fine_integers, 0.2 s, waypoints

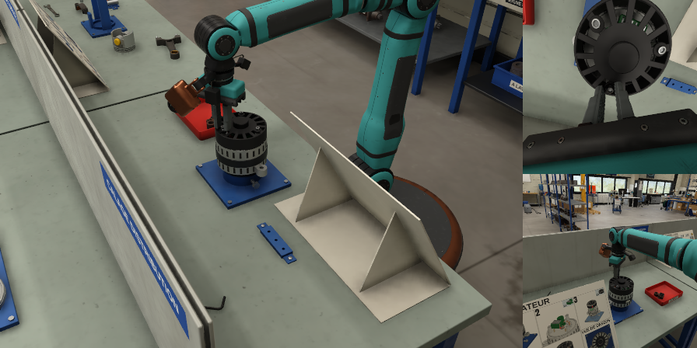R 537 91 189, 0 1 -100, -71 70 1, 17. Base. Camera 765 1186 894, -23 -76 -61, -96 29 -1
53719,9067,18892,12115,-28985,-99,1686,0,0,0

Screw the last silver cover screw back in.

53716,9128,18890,4572,-31023,16,188,1,-4,-1
